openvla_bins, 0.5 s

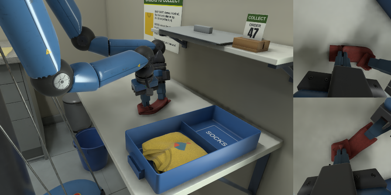R -5 21 860, 3 74 68, 92 -28 27, 3. L 70 -3 936, 10 99 8, -62 13 -77, 4. Base. Camera 1257, 1 -90 -44

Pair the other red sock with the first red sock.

130 131 133 126 128 128 49 128 128 128 128 128 128 8 128 128 128
